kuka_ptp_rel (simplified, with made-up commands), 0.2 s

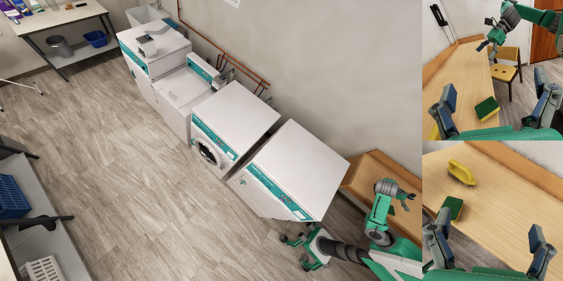R joints 122 38 75 129 56 56 76, 503 -73 1122, 73 40 -55, 52 -85 7, 116. L joints 154 44 14 114 45 -57 59, 443 188 1179, 3 -99 -15, -100 -3 2, 116. Torso joints 292. Base. Camera -981 1255 2276, 34 29 -90, 79 -61 11

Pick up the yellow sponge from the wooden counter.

R: PTP_REL {A1 -3.00, A2 -6.45, A3 1.01, A4 -0.96, A5 -2.14, A6 3.14, A7 5.36}
L: PTP_REL {A1 0.03, A2 -0.05, A3 0.02, A4 -0.04, A5 0.02, A6 -0.02, A7 0.08}
